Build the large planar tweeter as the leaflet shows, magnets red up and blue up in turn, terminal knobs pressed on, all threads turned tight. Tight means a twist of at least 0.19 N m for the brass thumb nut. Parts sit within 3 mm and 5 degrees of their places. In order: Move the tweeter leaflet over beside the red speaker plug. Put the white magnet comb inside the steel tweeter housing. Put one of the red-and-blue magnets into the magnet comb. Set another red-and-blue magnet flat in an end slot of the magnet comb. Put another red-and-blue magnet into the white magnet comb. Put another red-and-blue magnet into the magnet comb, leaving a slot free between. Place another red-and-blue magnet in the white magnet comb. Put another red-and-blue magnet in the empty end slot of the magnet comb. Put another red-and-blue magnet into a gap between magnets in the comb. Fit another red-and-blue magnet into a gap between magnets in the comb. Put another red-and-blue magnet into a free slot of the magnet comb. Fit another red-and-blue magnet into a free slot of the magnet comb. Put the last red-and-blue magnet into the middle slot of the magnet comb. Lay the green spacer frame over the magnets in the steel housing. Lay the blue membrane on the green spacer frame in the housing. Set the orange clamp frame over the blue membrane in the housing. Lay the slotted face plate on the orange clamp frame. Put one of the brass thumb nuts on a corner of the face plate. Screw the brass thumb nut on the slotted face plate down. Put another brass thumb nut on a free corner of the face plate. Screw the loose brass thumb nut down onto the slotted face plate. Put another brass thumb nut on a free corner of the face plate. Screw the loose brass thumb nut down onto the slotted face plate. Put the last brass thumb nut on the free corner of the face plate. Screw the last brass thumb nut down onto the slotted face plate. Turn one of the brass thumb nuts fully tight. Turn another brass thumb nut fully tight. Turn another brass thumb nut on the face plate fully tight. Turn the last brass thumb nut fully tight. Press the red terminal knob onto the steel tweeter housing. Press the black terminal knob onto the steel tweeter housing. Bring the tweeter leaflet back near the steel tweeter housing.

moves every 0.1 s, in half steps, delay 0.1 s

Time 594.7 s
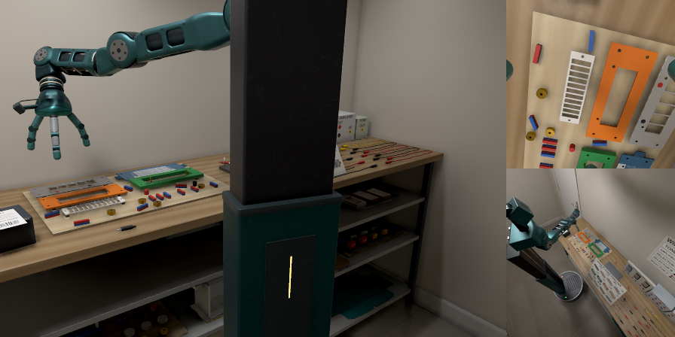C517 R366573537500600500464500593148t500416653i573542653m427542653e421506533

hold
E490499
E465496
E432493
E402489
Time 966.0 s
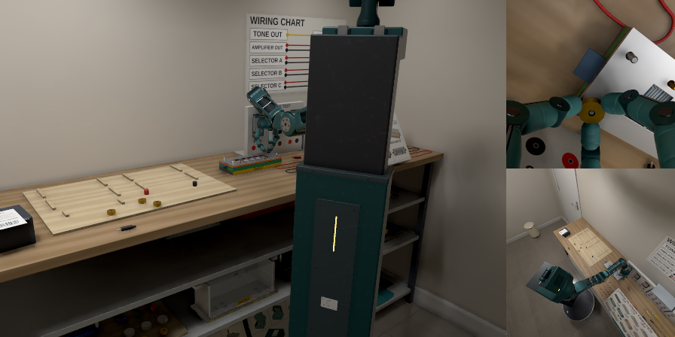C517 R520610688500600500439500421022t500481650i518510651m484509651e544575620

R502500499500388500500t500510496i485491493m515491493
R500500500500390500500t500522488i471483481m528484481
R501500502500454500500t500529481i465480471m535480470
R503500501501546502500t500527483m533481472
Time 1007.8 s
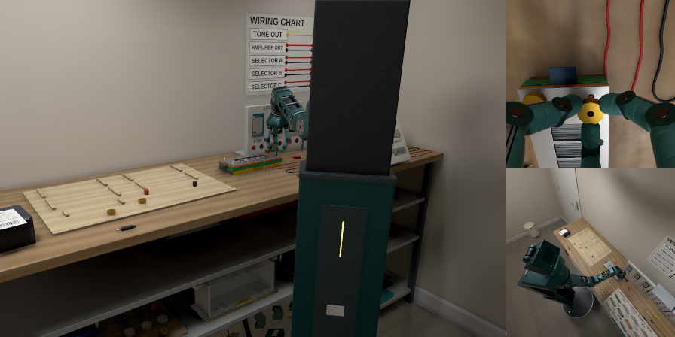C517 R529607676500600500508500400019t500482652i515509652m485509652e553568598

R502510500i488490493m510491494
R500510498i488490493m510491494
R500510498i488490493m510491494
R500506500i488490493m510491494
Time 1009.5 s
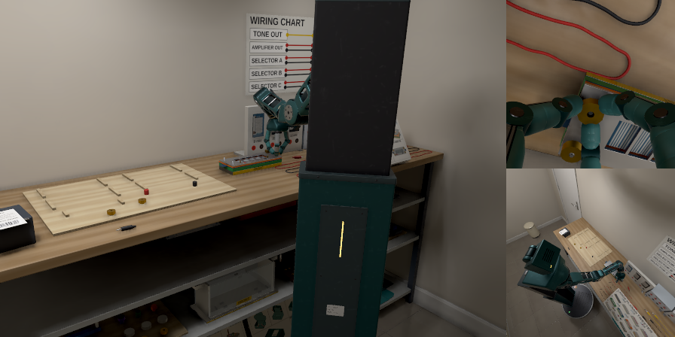C517 R529610676500600500404500472017t500483651i515509651m485508651e541552613

R500502498500572500500t500499500i501500500m499500500
R500500498498498500500t500499500i501501500m499501500
R500498498498430500500t500498500i502501500m499501500
R500496498500402500500t500498500i502501500m499501500
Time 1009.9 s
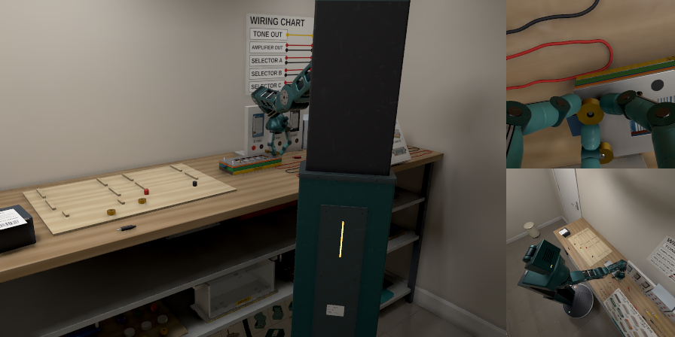C517 R529610675500600499400500496022t500481652i517510652m483510652e541550614

R500496500502396500500t500498500i502501500m498501500
R500498500502396500500
R500500500500398500500t500499499
R502500502500398500500
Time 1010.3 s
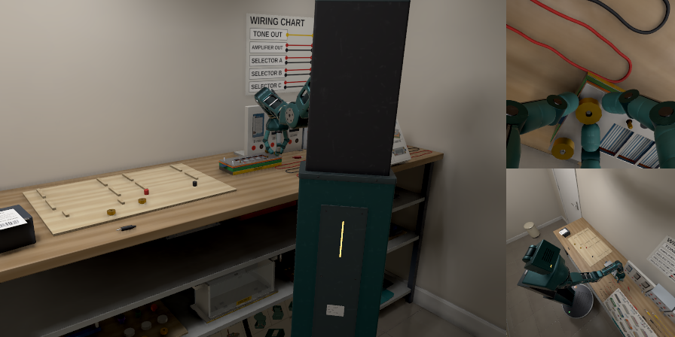C517 R529610675500600500431500428026t500478652i518511652m481511652e546563603

R502500502500398502500t500503501i498499501m502499501
R502500500500400502500t500502501i497498501
R502500500502424500500t500503501m503498501
R502502500502500500500t500502499i496498498m503498498
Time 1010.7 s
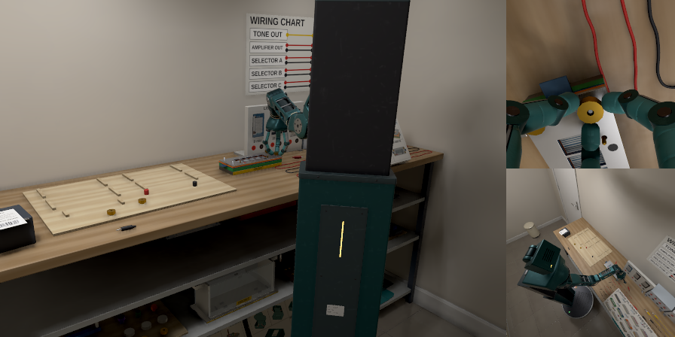C517 R529610675500600500498500400023t500480652i517510653m483510653e553568598

R500504500500570500500t500514493i482490489m518490489
R498506500500598500500t500521489i475486483m525485483
R498504500500602500500t500521489i475486483m525485483
R500502502500604500500t500526485i470483477m530483478
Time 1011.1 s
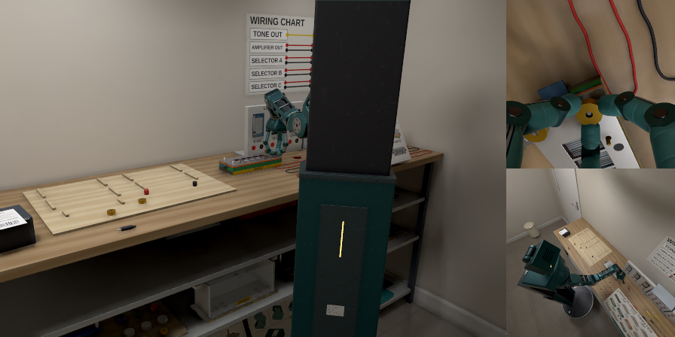C517 R529610675500600500452500412017t500481651i514508651m486508651e547564602

R500502502500602498500t500529482i468481474m532482474
R500502502500602498500i469482475m531482475
R500502502498602500500t500519490i478487486m522487486
R502500500498604500500t500505498i494497497m505497497
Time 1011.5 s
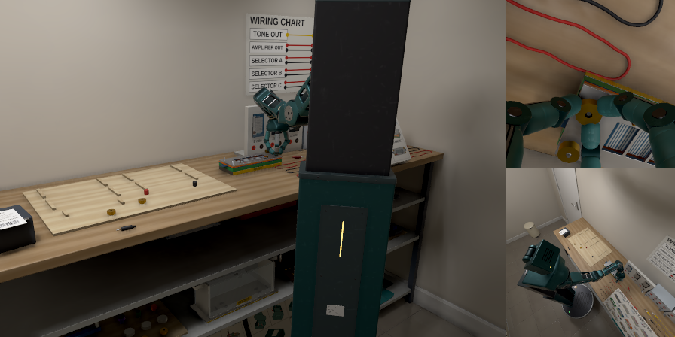C517 R529611675500600501405500470016t500482651i513508651m486508650e541552612

R502500500498578498500t500499500i501500500m499500500
R502498500498500498500t500499500i501501500m499501500
R502496500498430500500t500498500i501501500m499501500
R502496498500402500500t500498500i501501500m498501500
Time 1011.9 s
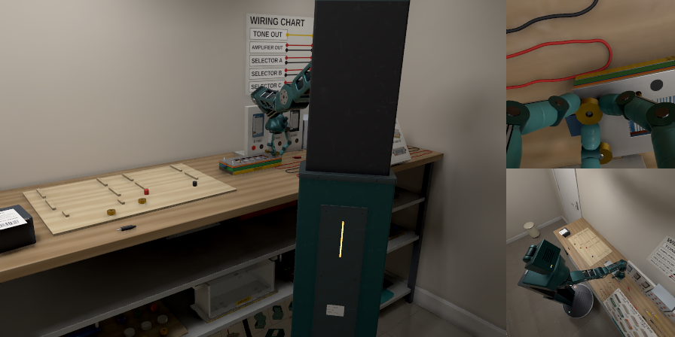C517 R529610676500600500400500496022t500479652i516509651m484509651e540550614

R502498498500398500500i500500499
R502500498500398500500i500500499
R502502500500398500500
R500502500500398500500i502501500m499501500
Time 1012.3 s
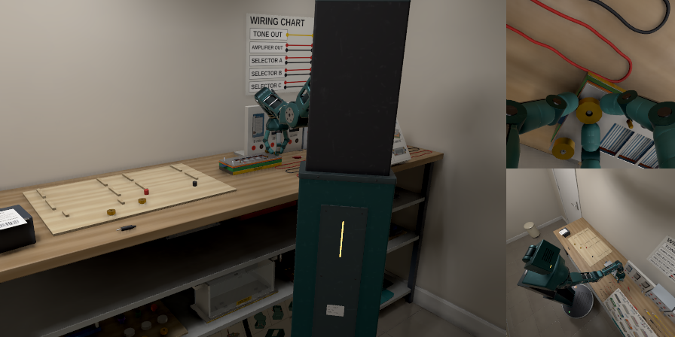C517 R529610675500600499431500428024t500478652i517510651m483510651e546562603

R500500500500398502500t500502501i503502502m501500502
R502498500500400502500t500503501m502499502
R502500500502424500500t500504500i502501501m503498501
R502502500502500500500t500505498i494496498m506496497
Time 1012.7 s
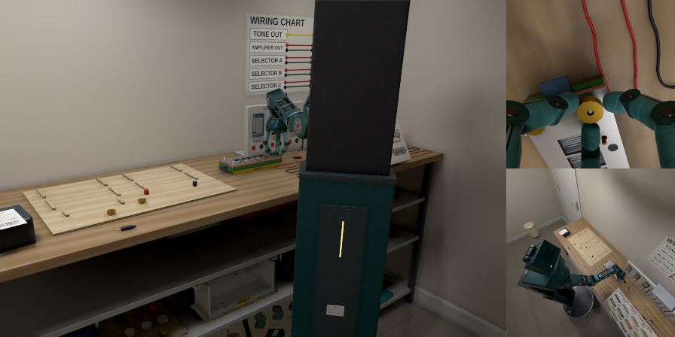C517 R529610675500600500498500400025t500480653i520511652m483510653e553568598

R502504500500570500500t500515493i480489490m518489489
R500504500500598500500t500522488i472484482m527484481
R500504500500602500500t500525485i472484480m530483477
R500502500500602500500m528483479
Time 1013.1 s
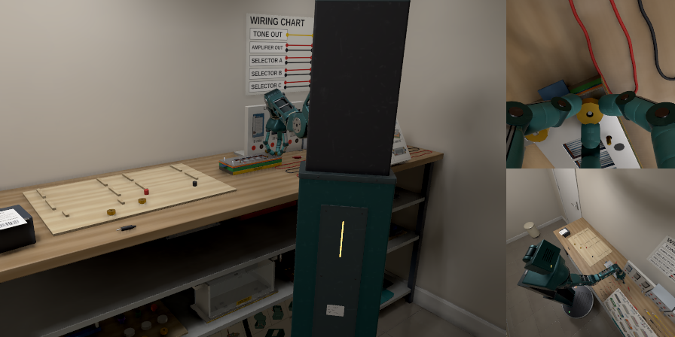C517 R529610675500600500452500412017t500482652i514508650m486508651e547564602

R500502500500602500500i474485481
R500502500500602498500t500524486m528483479
R500502500498602498500t500516492i482489489m519488488
R500502500498602500500t500504499i495497498m505497498
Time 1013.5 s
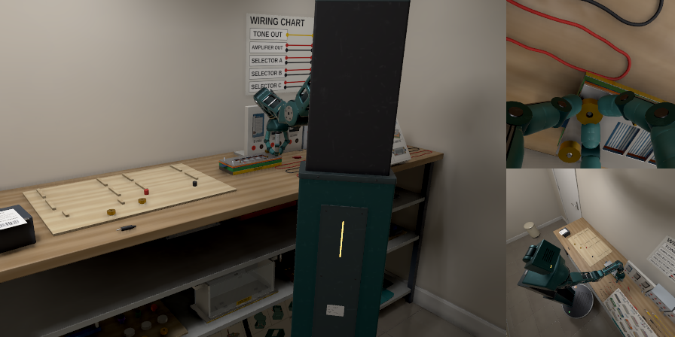C517 R529610676500600500405500470017t500482651i514508650m486508651e541552613

R502500500500578500500t500499500i501500500m499500500
R502498498500500500500t500499500i501501500m499501500
R500498498498430500500t500498499i501501499m499501499
R500498498500400500500t500498499i501501499m499501499
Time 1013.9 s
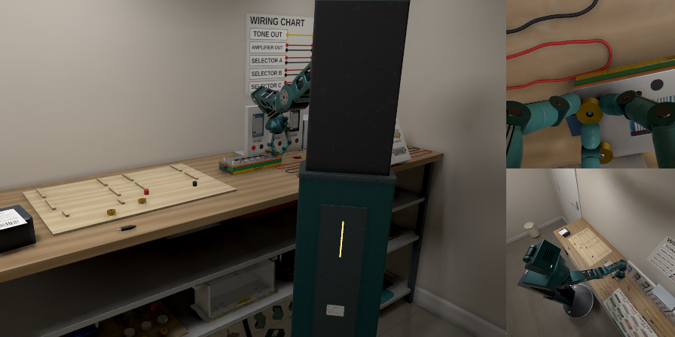C517 R529610675500600500400500497022t500480652i516509651m484509652e540550614

R502496500500396500500i502501500
R502498500500398500500t500499500i501501500
R502500502500398500500
R500502500502398502500i501500501m498501501
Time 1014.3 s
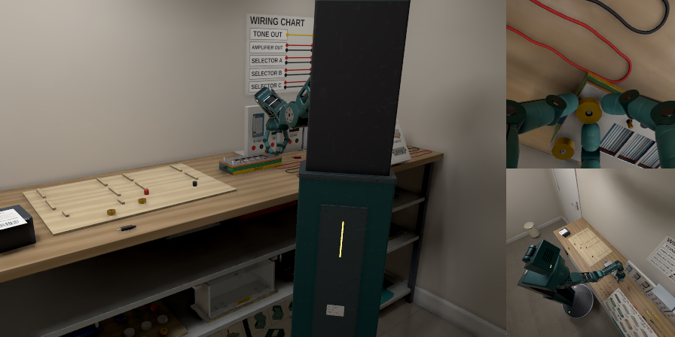C517 R529610675500600499431499428025t500478651i518510650m483510651e546562603

R500500500502398502500t500501501i500500502m500500501
R502500500500398500500t500503501m502499501
R502500500500424500500i498499501
R502500500500502500500t500504500i497498500
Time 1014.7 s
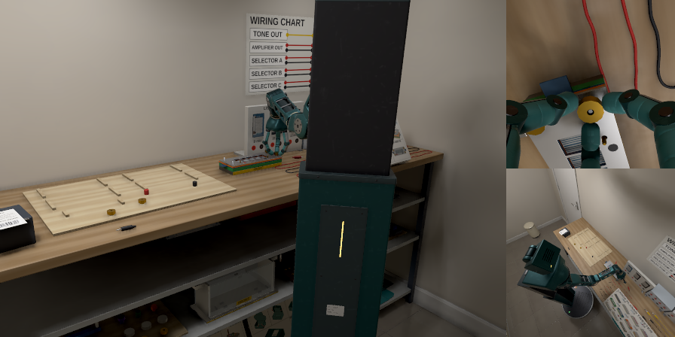C517 R529610675501600499499499400024t500479652i518510652m483510652e553568598

R500500500500570500500t500508497i489494495m510494495
R498502500500598500500t500517491i479488486m521488486
R500500500502602500500t500522487i473485481m528484480
R500498500502602500500t500523487i473485481
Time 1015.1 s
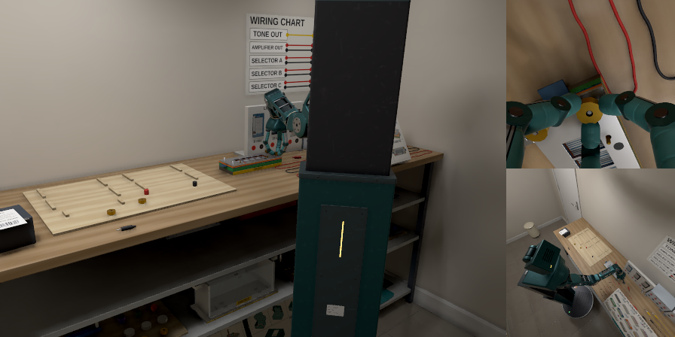C517 R529610675500600499452499412017t500482652i514508651m486508651e547564602

R500498502500602498500t500525485i472484479m529483478
R500498502500602498500
R500498500500602500500t500517491i481489488m520488487
R502498500500602500500t500504499i495497498m505497498
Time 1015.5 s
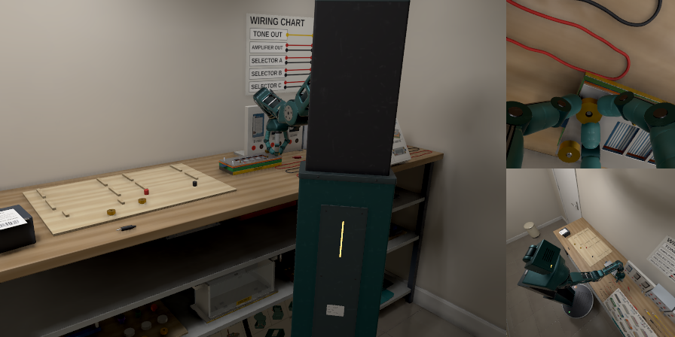C517 R529610675500600500405500470017t500482652i514508650m486508651e541552612

R502496500498578500500t500499500i501500500m499500500
R502498500498500500500t500499500i501501500m499501500
R502500498500430500500t500498499i501501499m499501499
R502500498500402500500t500498499i501501499m498501499
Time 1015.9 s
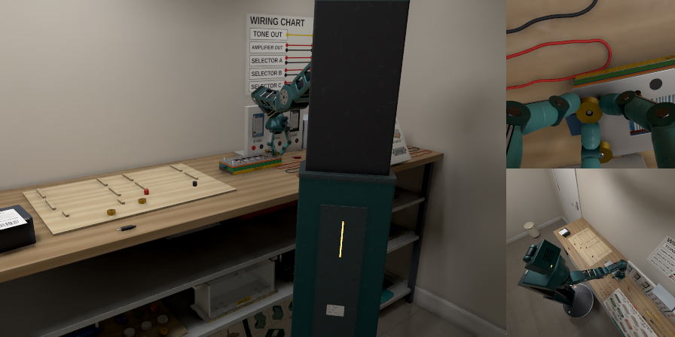C517 R529610676500600500400500496022t500479652i516509651m484509651e541551614

R502498498500398500500t500498500m498501500
R500500500500398500500
R500502500500398500500
R502500500502398500500i502501501m499501500
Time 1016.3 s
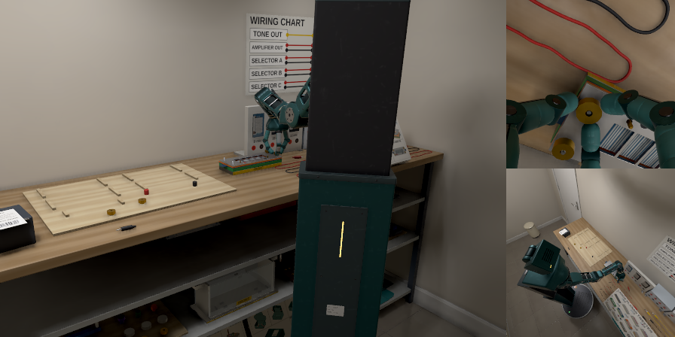C517 R529610675500600499431499428025t500477652i517510651m482510651e546562603

R502500500502398502500t500503501i500500502m501500502
R502500500500398502500t500504501i503502502
R502500500500412500500t500504500m503499501
R500500500502450500500t500505498i494496498m506496497
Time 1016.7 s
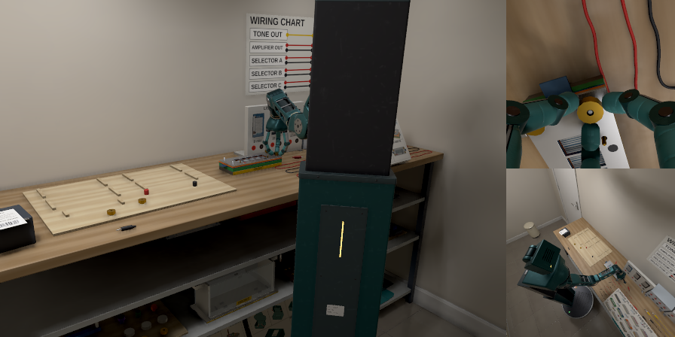C517 R529610675500600500491500400025t500479653i519511652m482510653e552567599

R500502500t500515493i480488490m518490490
Rt500523487i470483480m527484480
Rt500521488i475485483m525485482
Rt500516492i480488488m521488487
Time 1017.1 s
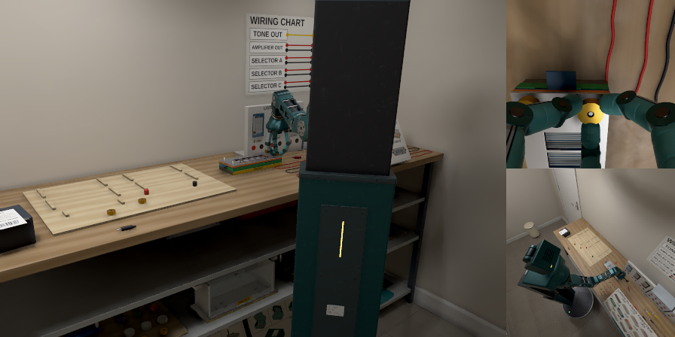C517 R529610676500600501513500401017t500483651i515509651m485508651e554568598

Rt500519490i477487485m524486484
R500498498498530500500t500516491i479488487m521487486
R500498498498572500500t500515492i481489488m520488487
R500500498500596500500t500517491i479488487m522487486
R500498498500602498500t500521489i475486484m525485483
